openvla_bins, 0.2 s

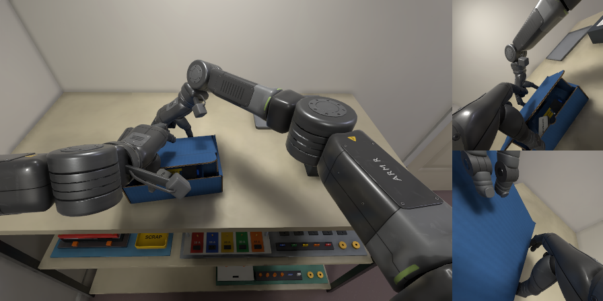R -157 -31 669, -2 68 73, -99 6 -9, 80, tips 15 -1 124, 23 94 125, 6 94 125, -10 40 66, -21 39 60. L -141 23 481, -8 42 91, -20 88 -42, 96, tips 16 12 123, 23 -105 124, 6 -107 126, -10 -40 66, -21 -39 60. Base. Head -13 42. Camera 526, 2 -68 -73

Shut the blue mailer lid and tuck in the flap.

128 128 128 128 128 128 213 128 128 128 128 129 129 128 128 128 128 128 128 128 128 128 128 141 142 130 128 128 255 128 128 128 128 128 128 128 128 128 128 128 128 128 128 128 128 128 128 128 128
